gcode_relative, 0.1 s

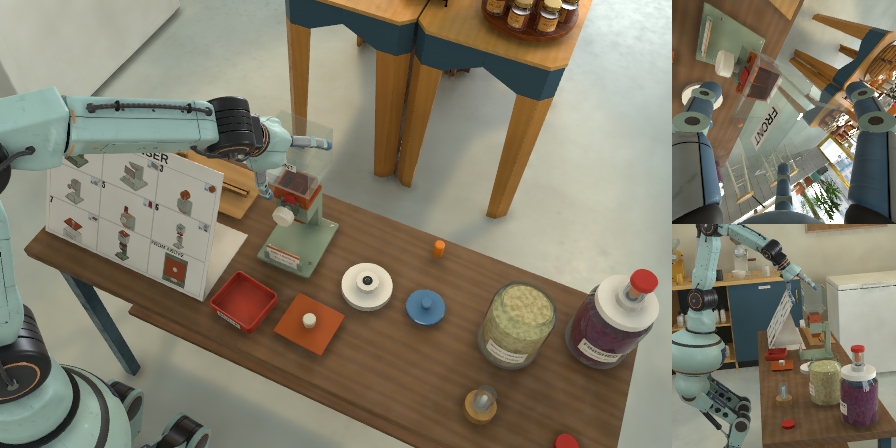R 487 -205 327, 59 0 -81, 81 1 59, 142, tips 0 -82 146, 71 40 147, -72 40 146. Base. Camera -179 -622 1203, 53 24 -82, 44 -90 2

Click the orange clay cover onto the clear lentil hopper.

G91 G1 X-6.2 Y0.1 Z9.1 A0.0 B0.0 C0.0 S141.9
